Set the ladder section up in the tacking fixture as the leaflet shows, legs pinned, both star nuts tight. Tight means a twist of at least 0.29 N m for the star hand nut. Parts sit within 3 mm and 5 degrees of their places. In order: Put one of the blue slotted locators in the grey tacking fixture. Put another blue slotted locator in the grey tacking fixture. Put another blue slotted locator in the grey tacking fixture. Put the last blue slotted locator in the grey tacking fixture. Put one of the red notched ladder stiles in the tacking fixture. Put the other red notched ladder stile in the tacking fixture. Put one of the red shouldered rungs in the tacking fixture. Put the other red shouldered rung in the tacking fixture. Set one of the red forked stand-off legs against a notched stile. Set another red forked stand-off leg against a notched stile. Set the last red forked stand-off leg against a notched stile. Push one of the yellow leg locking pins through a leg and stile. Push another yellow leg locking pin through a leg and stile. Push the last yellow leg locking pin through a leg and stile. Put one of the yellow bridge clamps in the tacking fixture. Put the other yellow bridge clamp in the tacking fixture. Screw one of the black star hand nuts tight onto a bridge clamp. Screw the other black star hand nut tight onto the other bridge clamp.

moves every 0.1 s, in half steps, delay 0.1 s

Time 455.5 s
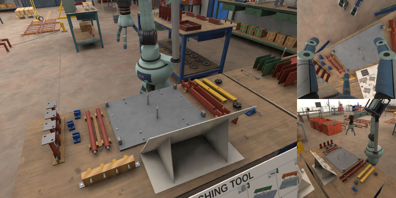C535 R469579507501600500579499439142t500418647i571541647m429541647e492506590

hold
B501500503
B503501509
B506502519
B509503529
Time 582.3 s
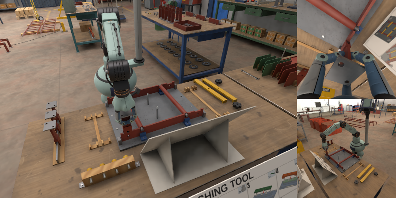C535 R471633395500600500537500407004t500487645i506505642m493505642e453541476

R500502500
R500506500
R501508502
R501514502
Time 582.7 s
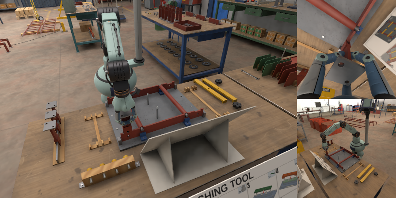C535 R471633396500600500537500407004t500487645i506505642m493505642e453541476

R500498500
hold
hold
hold
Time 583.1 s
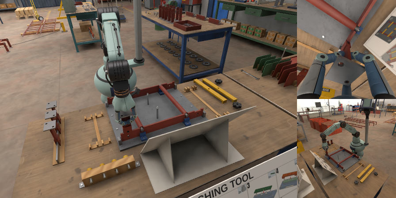C535 R471633396500600500537500407004t500487645i506505642m493505642e453541476

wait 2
R500498500
R500496500
R500494500501500502500
hold
R501496498
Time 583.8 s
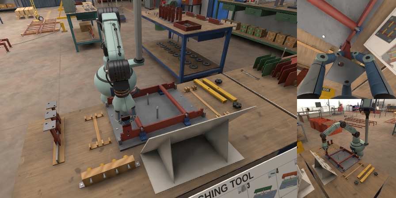C535 R471633396499600501537501407004t500487645i506505642m493505642e453541476

hold
hold
R500502500
R500506500
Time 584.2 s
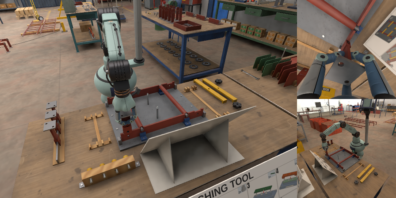C535 R471633395499600501537501407004t500487645i506505642m493505642e453542475

R500508500
R501508502
R501508502
R500508500
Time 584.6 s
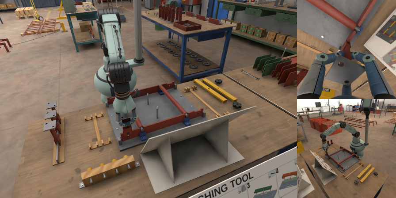C535 R471635395499600501537501407004t500487645i506505642m493505642e453543475

R500508500
R500508500
R500506500
R498506501
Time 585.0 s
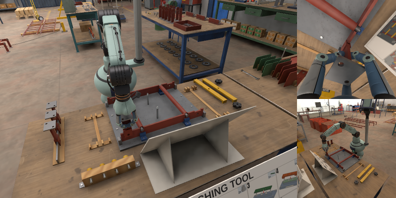C535 R471638395499600501537501407004t500487645i506505642m493505642e453543474

R499508502
R501508502
R500508500
R500508500
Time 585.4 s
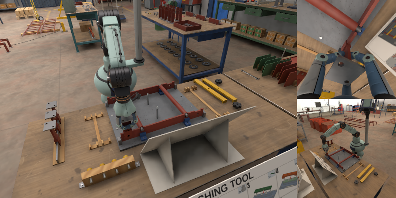C535 R471640395499600501537501407004t500487645i506505642m493505642e453544474

R500508500
R501508502
hold
hold
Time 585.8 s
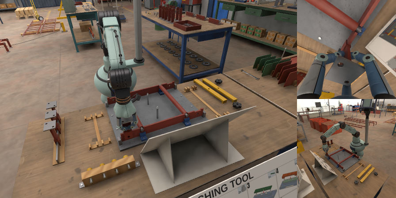C535 R471641395499600500537500407004t500487645i506505642m494505642e453545473

R500498500
hold
hold
hold
hold
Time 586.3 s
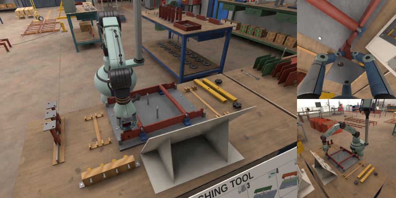C535 R471641395499600501537501407004t500487645i506505642m494505642e453545473

hold
R500500500t500513492i497495497m504494497
Rt500501500i499500500m501500500
Rt500498500i502501500m498501500
Rt500496500i504502500m496502500
Rt500489500i512506501m488506501
Rt500477501i528514503m472514503
Rt500470501i533517503m467517503
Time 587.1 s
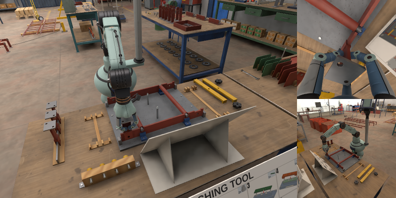C535 R471641395499600501537501407013t500482645i510508643m490508643e453545473

Rt500475501i526514503m474514503
Rt500486500
hold
Ri502501500
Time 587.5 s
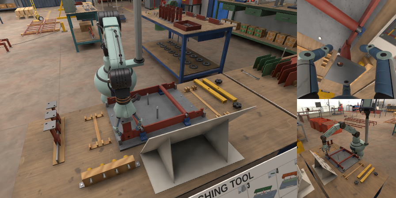C535 R471641395499600501537501407080t500452647i541524647m459524647e453545473

hold
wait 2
R501480502t500499500i501500500m499501500
R501458502
R500446500
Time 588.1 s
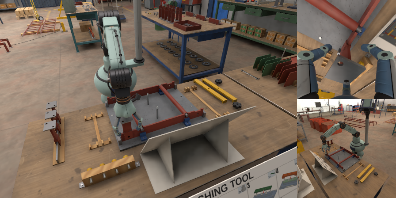C535 R471639395499600501537501407084t500450646i543525647m457525647e453544474

R499444498
R500448500
R498452501502498499500
R494462500500496500500
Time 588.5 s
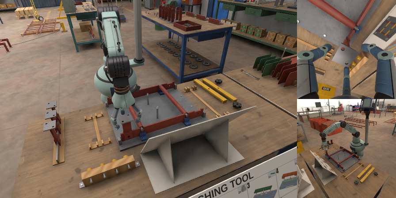C535 R471628395499600500537501407085t500449646i544525647m456526647e453540477

R487474499500494500500
R480480501500492500500
R471480501500488500500
R451480501500480500500
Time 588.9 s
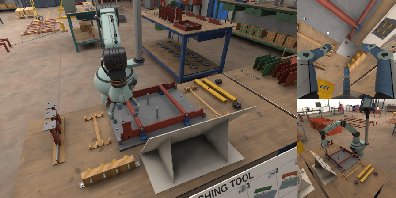C535 R468621395500600500541501409085t500449646i544525647m456526647e451538478

R430482502502472499500
R412484503502462501500
R404488503501456502500
R400494504500450500500
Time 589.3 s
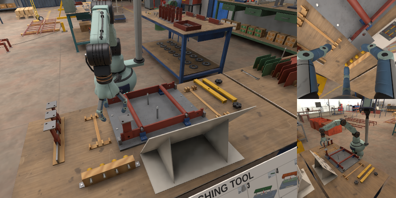C535 R454617396500600501560501420085t500449646i544525647m456526647e445535480

R396498505500444500500
R395500503500440500500
R395500503502438501500
R400500504502442501500
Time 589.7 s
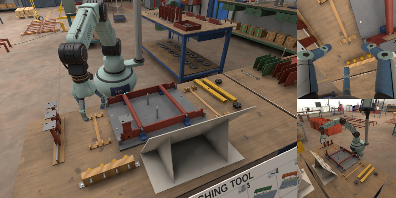C535 R428616397500600500590500456085t500449646i544525647m456526647e433533481

R408500504500448500500
R422502502500456500500
R434502501501462502500
R430504502501462502500
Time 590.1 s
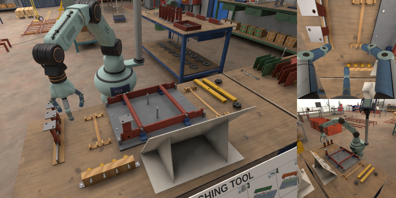C535 R411616398500600501599500489085t500449646i544525647m456526647e427534481

R422506504500462500500
R422508502500466500500
R430512502500470500500
R451512501500478500500
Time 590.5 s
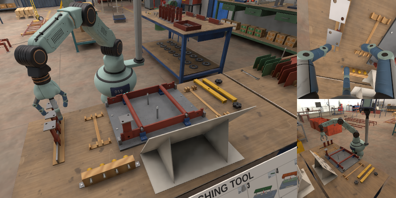C535 R394617398500600501599500517085t500449646i544525647m456526647e420537479

R469514502501486502500
R484524500499490502500
R487536499498488501500
R492542500500490500500
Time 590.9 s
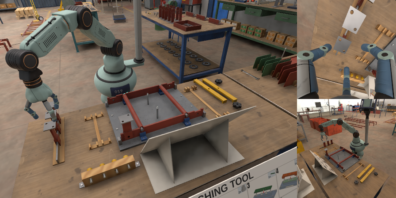C535 R386621398500600500595500530085t500449646i544525647m456526647e416539478

R498542501500492500500
R500526500
hold
hold
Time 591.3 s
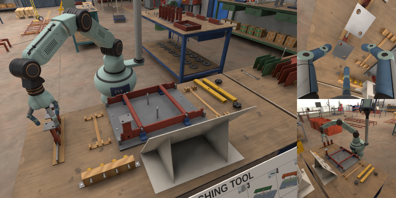C535 R385629398500600500593500536085t500449646i544525647m456526647e415541476

R500514494t500506500i495497500m505497500
R501532487t500512500i490494500m510494500
R499544490t500512500i490494500m510494500
R499548496t500512500i489494500m510494500
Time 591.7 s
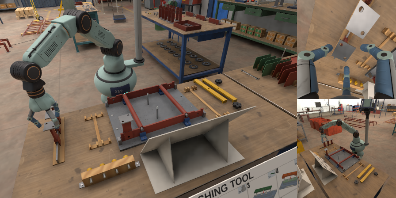C535 R385632397500600500593500536076t500454647i540523647m460524647e415543475

R500550500498500499500t500505500i496498500m511494500
R502550501t500497500i502501500m511493500
R502542499m511493500
R500532500m511493500
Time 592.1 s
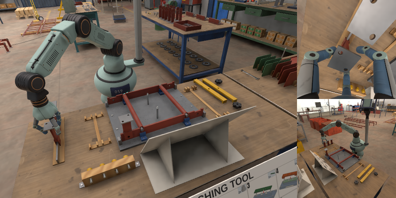C535 R385643397501600499593500536055t500463647i532519647m472516647e414547472

R500518500m511493500
Rm512493500
R498500501t500505499i493496498m505497497
R494500502t500516496i480489494m514492490
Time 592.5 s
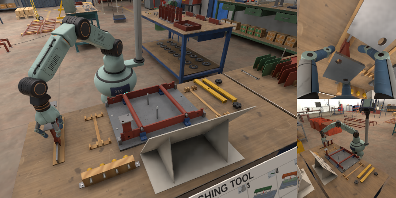C535 R385648397501600499593500536050t500459647i536520647m486508647e413549471

R494500502t500510500i491495500m504498500
R496500501t500510501i492495501m500500502
R496500501t500507502i494497503m497502505
Rt500510501i492495501
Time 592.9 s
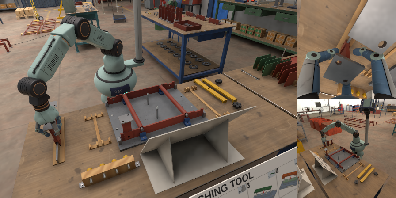C535 R384648397501600499593500536029t500471646i524514646m492505645e413549471

Rt500512500i490495500
Rt500512500i489494500
Rt500504498i494497497m508495496
Rt500508494i487492491m518489489
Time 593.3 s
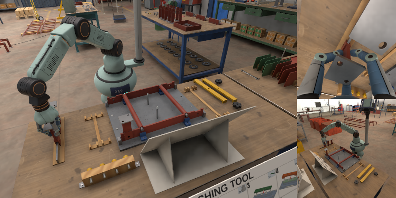C535 R384648397500600499593500536014t500483647i514508647m490506647e413549471

Rt500508493i488493490m518489487
Rt500510494m514490490
R500498500t500512494
Rt500513493i490495495m512490491
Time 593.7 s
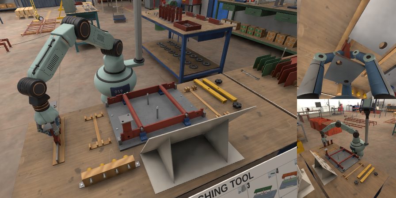C535 R384648397500600499593500536004t500484645i508504642m497503644e413549471

Ri491495495
Rt500513493m512489491
Rt500514493
hold
Ri491495495m512488490
R500496500
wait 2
R501476502m511487490
R501454502
R502444501t500517491i489493494m514485488
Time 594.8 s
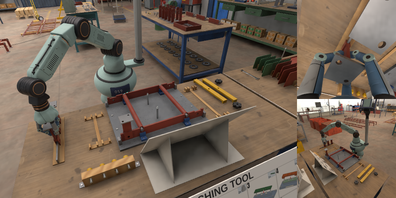C535 R384645397501600499593500536004t500484645i508504643m497503644e413547472

R505440503500502500500t500519489i487491492m516483485
R510440508500506500500t500521487i485490489m519482482
R516444514502508499500
R525454518502508499500m518482482
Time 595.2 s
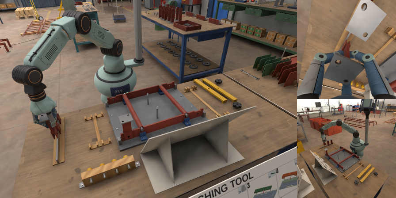C535 R385634398501600499594500534003t500484645i508503643m497502644e415543475

R531462523500508500500i486491490
R533470524500508500500
R536476526500510500500
R544480534500512500500t501522486m517481482
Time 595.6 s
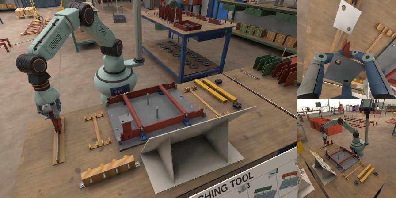C535 R391626402501600499596500528003t500484645i508503643m497502644e419535481

R556480541500514500500
R570482552502518499500
R580488559502520499500
R585494562500522500500t501522487i487492491m517480482
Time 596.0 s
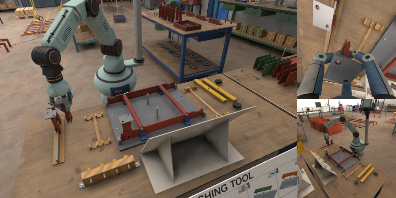C535 R404622411500600499599500517003t500484645i508503643m497502644e426526489

R585496562500526500500
R583496563502528499500
R585496564502528499500
R585498564502528499500
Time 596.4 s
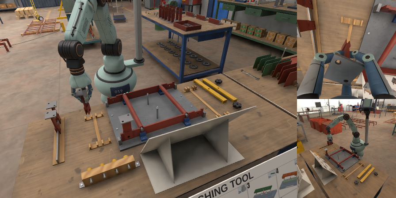C535 R423622425500600499600500497003t500484645i508503643m497502644e435517502

R585498562502528499500t501522486i488492492m516479482
R585496562502528499500
R585496564499530498500
R587498564499532498500
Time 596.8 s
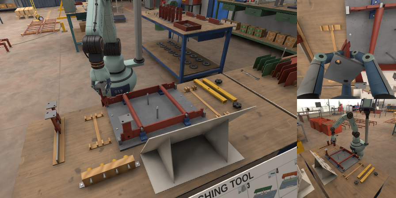C535 R442622439499600500597501476003t500484645i508503643m497502644e440512513

R585498562501530498500
R584496560502530499500
R587496562502530499500t501522486i488493493m515478482
R587498562501530498500
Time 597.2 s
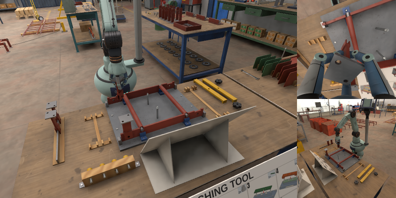C535 R461622453499600499588500453003t500484645i508503643m497502644e443509523

R585498562501530498500
R585498564501530498500
R587496562501530498500
R587496562502528499500
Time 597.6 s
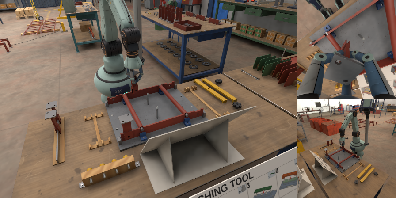C535 R480622467499600500575500434003t500484645i508502643m497502644e444508528

R587498562502526499500t501523486i489493493m514477482
R587498562501526498500
R587498562501526498500t501522486i490493493
R587498562501524498500
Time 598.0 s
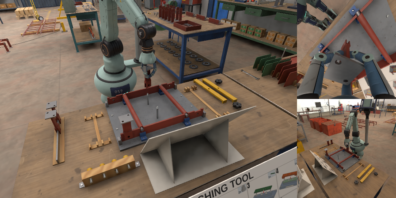C535 R499622481499600500560500420003t500484645i508502643m497502644e446508529

R589498561501522498500
R586500560501518498500
R584504558502518499500
R576508554502516499500
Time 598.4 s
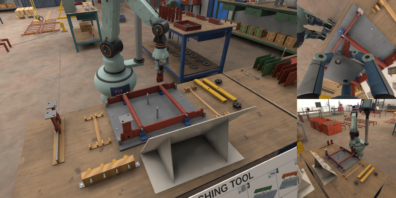C535 R517622495499600500546500411003t500484645i508502643m497502644e454510528

R566512547501512498500t501523486i491493494m514478483
R546514531501508498500
R527514518
R512516507
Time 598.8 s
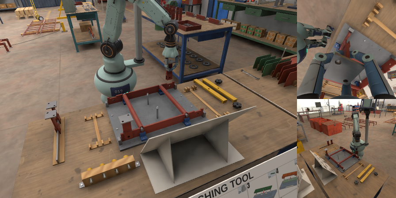C535 R531625505499600500537500407003t500484645i508502643m497502644e463512527

R504514501t501523485m513478483
R500508500500500500500
hold
Rt501523485i491493495
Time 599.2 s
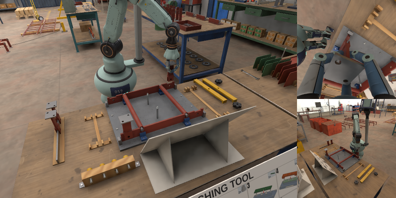C535 R533628506499600500536501407003t500484645i508502643m497502644e466513526

Rt501523485
Rt501523486
Rt501523485
Rt501523485
R500498500t501523485
Rt501523485
Rt501523485i492493495m513478484
R500498500t501524485
Rt501524485
R499500498502502499500t501524485
R497502497t501524485
R495506495504504499500t501524485
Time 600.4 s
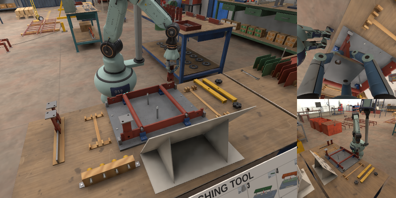C535 R533628506500600501536501407003t500484645i508502643m497502644e466513526

R495506495504504501500t501524485m512478484
R497506497t501524485
R500506500t501524485
R498508501t501524484
